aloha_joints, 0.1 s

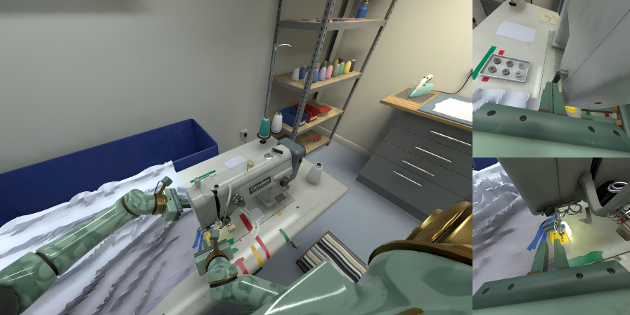R joints -4 8 -45 102 -23 -69 79, 385 -62 36, 77 -2 -64, -3 -100 -1, 13. L joints 62 15 -85 61 -73 46 96, 509 -64 119, 1 -82 -58, -100 -5 5, 0. Torso joints 389. Base. Head -28 42. Camera 123 -39 673, 66 -35 -67, -47 -88 0
[1.074, 0.254, -1.479, 1.056, -1.266, 0.804, 1.678, 0.00, -0.065, 0.138, -0.788, 1.776, -0.396, -1.204, 1.372, 0.11, 0.389, 0.000, 0.000, 0.000, -0.487, 0.732]

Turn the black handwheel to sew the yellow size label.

[1.074, 0.254, -1.479, 1.057, -1.266, 0.804, 1.677, 0.05, -0.073, 0.129, -0.783, 1.784, -0.387, -1.224, 1.365, 0.09, 0.389, 0.000, 0.000, 0.000, -0.486, 0.732]
